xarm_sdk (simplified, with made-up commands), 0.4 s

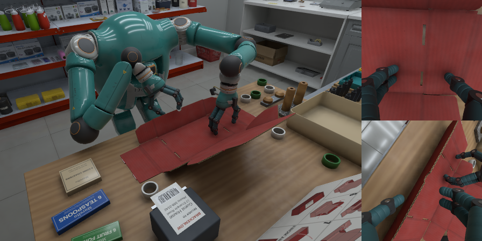R 411 -45 879, 45 36 -81, 62 53 58, 62, tips 0 -40 139, 12 39 141, -12 39 141. L 545 112 819, 2 -1 -100, 0 100 -1, 87, tips 0 51 146, 12 -51 147, -12 -55 147. Base. Camera 1023 -424 1335, -67 47 -58, 58 82 -2
right.set_servo_cartesian([411.3, -44.7, 878.6, 144.6, 1.1, 130.1])
right.set_gripper_position(416)
right.move_thumb(0.0, -40.0, 139.5)
right.move_index(11.5, 38.7, 140.8)
right.move_middle(-11.5, 39.0, 140.6)
left.set_servo_cartesian([544.7, 112.3, 819.4, -179.7, 1.1, -179.8])
left.set_gripper_position(587)
left.move_thumb(0.0, 51.2, 145.8)
left.move_index(11.5, -50.7, 146.6)
left.move_middle(-11.5, -55.4, 147.4)
base.move(0.0, 0.0, 0.0)

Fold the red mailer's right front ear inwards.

right.set_servo_cartesian([412.7, -45.2, 879.1, 144.6, 0.9, 130.2])
right.set_gripper_position(420)
right.move_thumb(0.0, -40.5, 139.6)
right.move_index(11.5, 39.1, 140.9)
right.move_middle(-11.5, 39.2, 140.5)
left.set_servo_cartesian([545.9, 111.5, 817.1, -179.6, 1.0, -179.8])
left.set_gripper_position(618)
left.move_thumb(0.0, 53.3, 145.8)
left.move_index(11.5, -53.1, 146.6)
left.move_middle(-11.5, -56.7, 146.4)
base.move(0.2, -0.1, 0.0)
